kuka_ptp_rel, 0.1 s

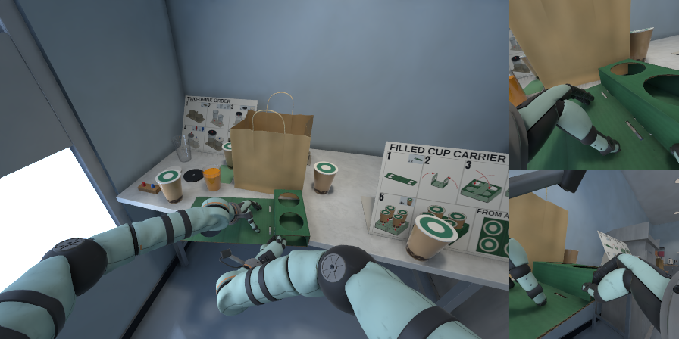R joints 94 -1 -121 61 91 -142 -123, 590 -25 25, 85 -20 -49, 15 -80 58, 0, tips 19 35 102, 17 44 105, 4 37 103. L joints 74 37 -72 69 58 -29 83, 677 36 16, 6 -56 -82, -100 0 -8, 81, tips 15 7 103, 18 -88 104, 3 -89 105. Torso joints 175. Base. Head 4 22. Camera 199 8 550, 82 6 -56, 7 -100 -1

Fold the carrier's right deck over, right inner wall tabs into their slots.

L: GRIP(67.9)
